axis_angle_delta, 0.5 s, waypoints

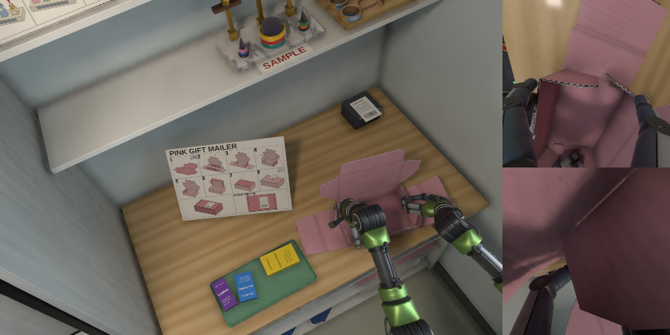R 678 -122 42, 78 27 -56, -19 96 20, 1, tips 0 -10 145, 12 9 147, -12 9 146. L 682 119 74, 9 0 -100, 100 0 9, 126, tips 0 80 143, 12 -77 145, -12 -78 145. Base. Camera 181 512 1411, 55 -13 -83, -42 -90 -14

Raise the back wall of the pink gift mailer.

right position: 0.1 0.0 -0.1; rotation: 0.18 0.76 0.63 0.1; gripper: 2.3; thumb: 0.0 -1.1 0.0; index: 0.0 1.5 0.0; middle: 0.0 1.0 0.0
left position: -0.1 0.0 -0.4; rotation: 0.06 1.00 0.07 0.9; thumb: 0.0 -0.4 0.2; index: 0.0 0.0 0.0; middle: 0.0 0.2 0.1
base: 0.0 0.0 0.0
